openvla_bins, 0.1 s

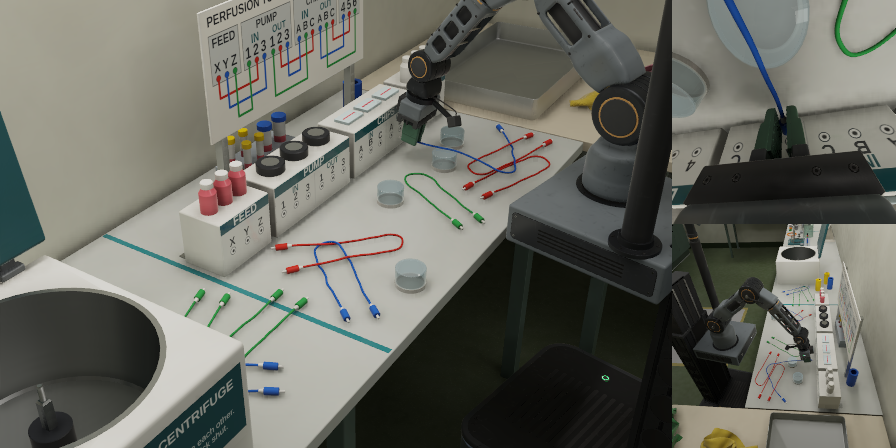R 176 -203 1937, -15 78 61, -55 44 -71, 10. Base. Camera 903, -2 -85 -53

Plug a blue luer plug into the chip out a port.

124 126 130 128 128 128 0 128 128 128
